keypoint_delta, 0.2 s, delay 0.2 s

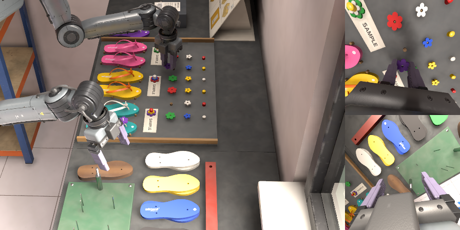R -182 1075 983, 24 97 -5, -49 8 -87, 94. L -32 1220 1580, 0 100 0, 84 0 -54, 29. Base. Camera 2080, -1 69 73, 100 1 0

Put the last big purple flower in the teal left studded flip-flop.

R500500500 L452473431498500509500500492 B500500500
